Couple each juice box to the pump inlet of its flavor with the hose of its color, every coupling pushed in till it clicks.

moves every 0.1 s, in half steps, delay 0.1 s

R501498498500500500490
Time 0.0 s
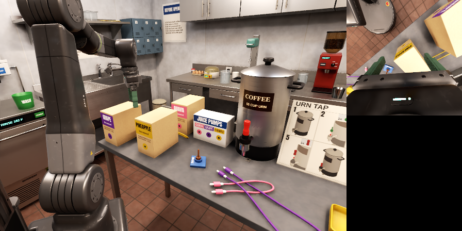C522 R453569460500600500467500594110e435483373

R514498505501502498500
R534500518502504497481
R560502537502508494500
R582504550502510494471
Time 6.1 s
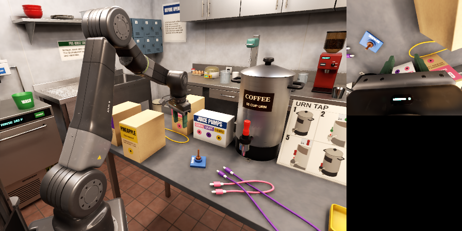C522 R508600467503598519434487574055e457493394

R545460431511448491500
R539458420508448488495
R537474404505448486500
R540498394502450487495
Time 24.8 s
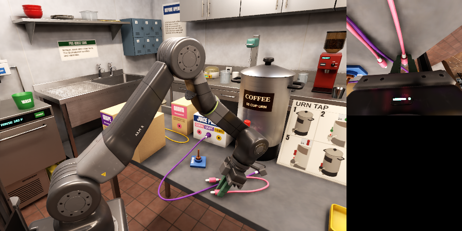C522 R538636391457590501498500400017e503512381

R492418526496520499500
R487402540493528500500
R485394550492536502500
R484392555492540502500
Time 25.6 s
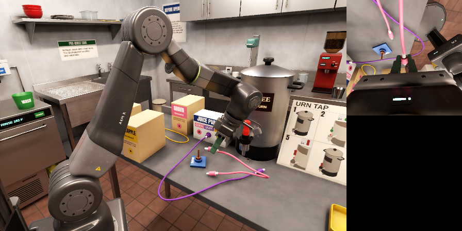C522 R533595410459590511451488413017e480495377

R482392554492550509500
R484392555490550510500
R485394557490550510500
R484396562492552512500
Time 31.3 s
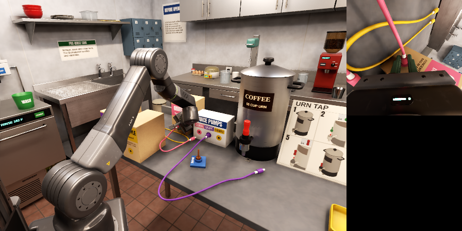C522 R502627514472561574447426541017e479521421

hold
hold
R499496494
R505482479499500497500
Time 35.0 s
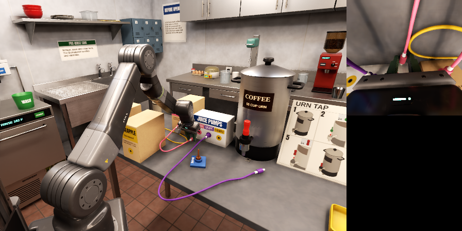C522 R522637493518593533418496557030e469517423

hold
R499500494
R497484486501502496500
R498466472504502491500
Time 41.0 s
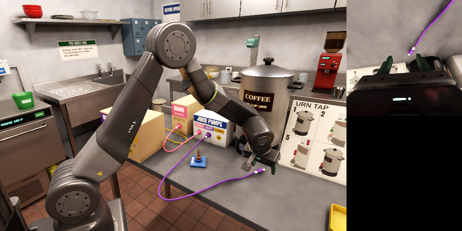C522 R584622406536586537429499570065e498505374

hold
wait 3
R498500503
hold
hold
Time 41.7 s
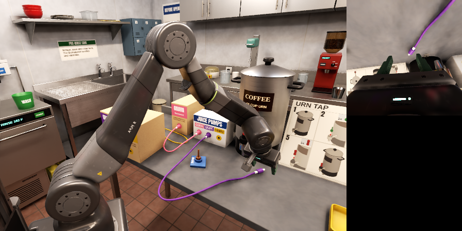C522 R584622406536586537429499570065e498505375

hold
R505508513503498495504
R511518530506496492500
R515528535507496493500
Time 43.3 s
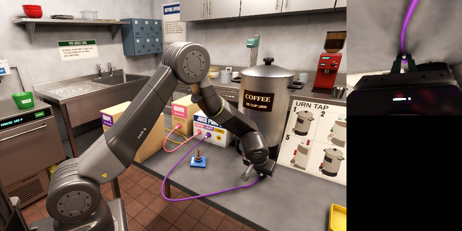C522 R590637416541582540430499571017e507516382

R498496496500500500491
R484482484500500500491
R469464471499502502500
R443442466498502503500
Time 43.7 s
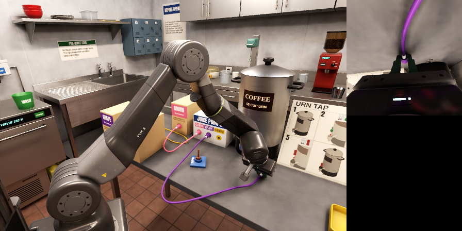C522 R587633413541582540431499572017e505512379

R421430470497502505500
R406424481495502507500
R401426492495504507500
R397430502495504507500
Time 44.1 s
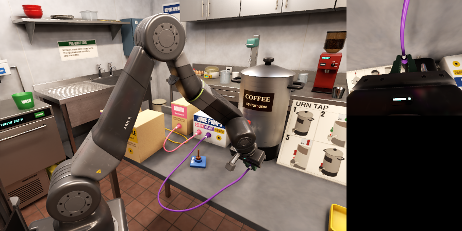C522 R568618408538585537432499573017e486497375

R395434508495504507500
R394438516497504505500
R392442523498506503500
R391446527498506503500
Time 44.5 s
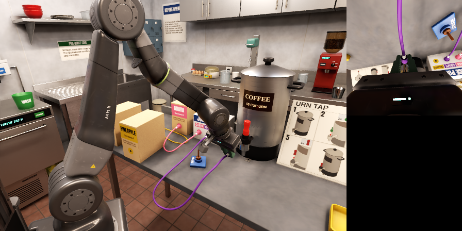C522 R549606411537587534434498576017e469489371

R389448530498504503500
R390452533498504503500
R388456535498504503500
R387462534498504503500
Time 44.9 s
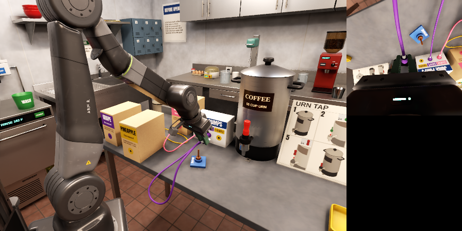C522 R525596418537588530437499578017e448482364

R387466534
R385468532501500503500
R382472533499500504500
R381476532
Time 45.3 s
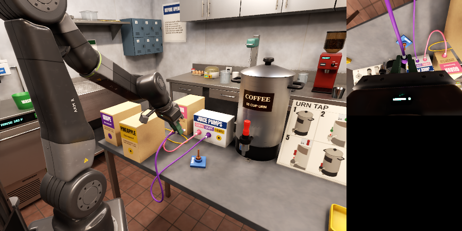C522 R497587425536589528438500579017e434480349

R384478531499498504500
R382478530
R381480532498498503500
R380484533498498503500
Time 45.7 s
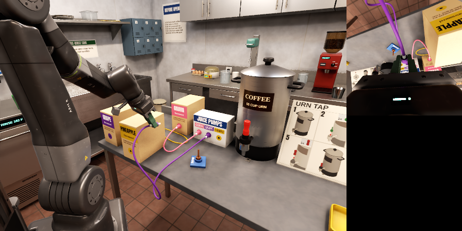C522 R472583432535589528438500578017e433481341

R380486536
R382488537498500503500
R382492540
R383500546
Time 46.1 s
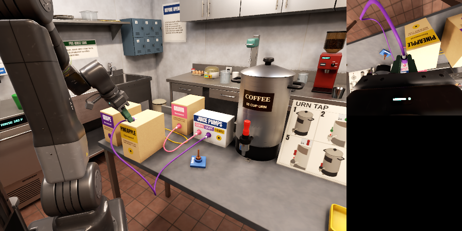C522 R446580439535590527438501578017e435480346

R387510551497500501500
R391524556498498499500
R399542559500496500500
R409558558501494498500
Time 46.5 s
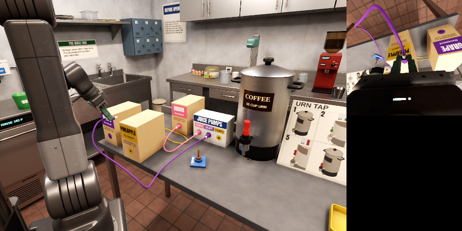C522 R423584451536589527437502577017e426481363

R417572560501490498500
R427584559504486498500
R437590556506486499500
R442594555506486499500
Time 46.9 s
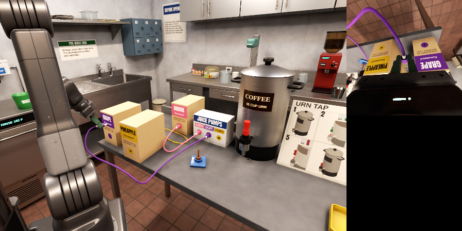C522 R407601463536587532430503572017e412488383

R446598553506484499500
R459596549504484501500
R470586543504486501500
R484566533503492502500
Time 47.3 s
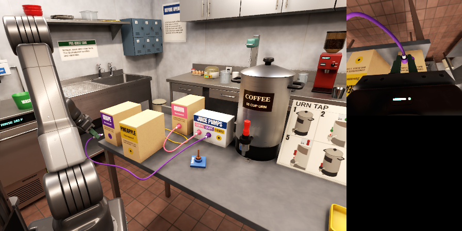C522 R398619473534586538424501565017e402496396

R494546523503496502500
R501524513502498501500
hold
R503502499
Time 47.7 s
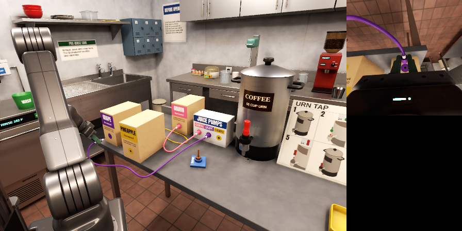C522 R396627477533585541422500562017e398503405

hold
R503500499
hold
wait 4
R507500497
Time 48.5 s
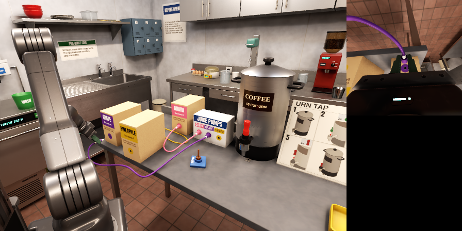C522 R396627477533585541422500562017e398503405

hold
hold
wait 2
R503500499
R511498512501500498500
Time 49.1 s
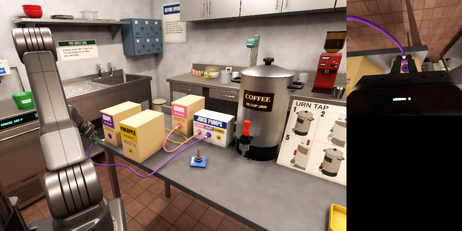C522 R397627477533585541422500562017e398503405

R553492564510500492500
R587484606515500489500
R564490576
R525494527504500498491
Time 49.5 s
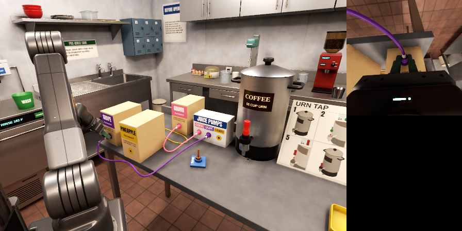C522 R407627490536582545421501562018e402506411

R503494502502500501491
R501496498500500500491
R502496497
hold
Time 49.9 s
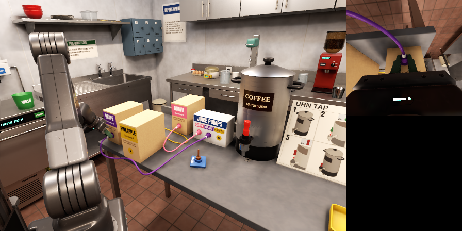C522 R408627492535582545421500562017e404506413

hold
hold
hold
R501498498
R499498497500500500513
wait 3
R501496496
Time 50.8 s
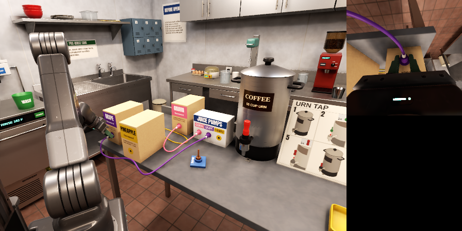C522 R408627492535582545421500562030e404506413

R495476489
R486450481499498502500
R479420478498494503500
R476398481496488502500
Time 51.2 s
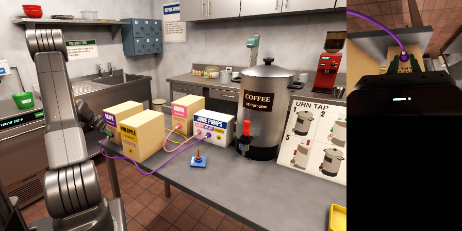C522 R406619489534583545420500561030e405500405

R484382491495484504500
R491380503494480505503
R505388521494474505500
R520402541494470505500
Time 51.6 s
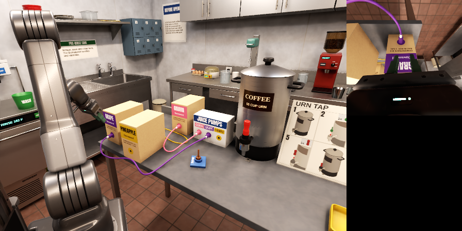C522 R402595488525585546413499549031e412491390

R544430567497468505500
R563462585499468504500
R572486596501468503500
R573498599502466501500
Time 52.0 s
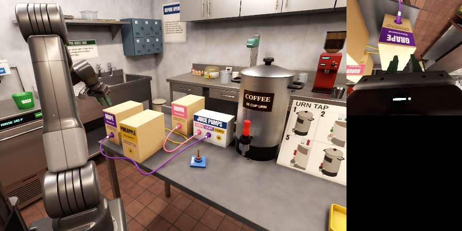C522 R412582504511587548404496528033e419492396

R568500603504464501500
R566496604506464499503
R564494605504462498500
R565498603503458499500
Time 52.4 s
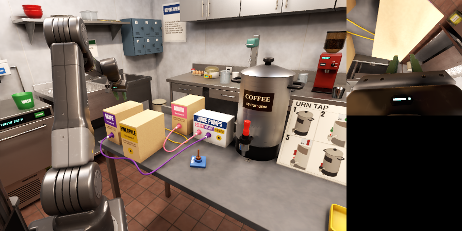C522 R426582527497586551400496502033e426501412

R572514596502454501500
R578530583502454501500
R577554568500452500500
R573574553500448500500
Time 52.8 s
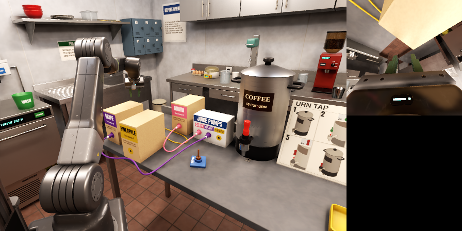C522 R442587547480586547405495469036e437519432

R559596531499446497500
R541606514500446493500
R523604502501452491500
R513596495503462492500
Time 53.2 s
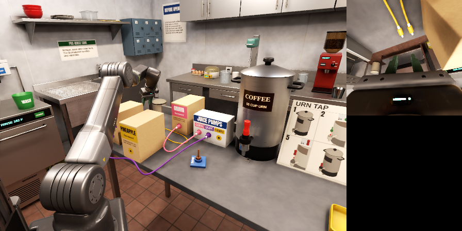C522 R453608553466587535424497435036e447540445

R503572492502476494500
R499548494502488497500
R498522496501496498500
R501508496
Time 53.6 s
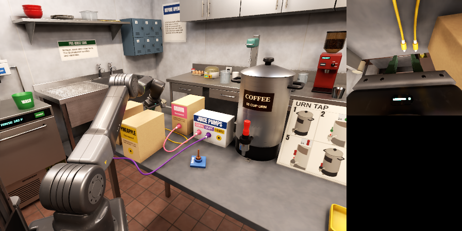C522 R454622552464588531435500424036e448546448

R499498497500500500500
hold
hold
hold
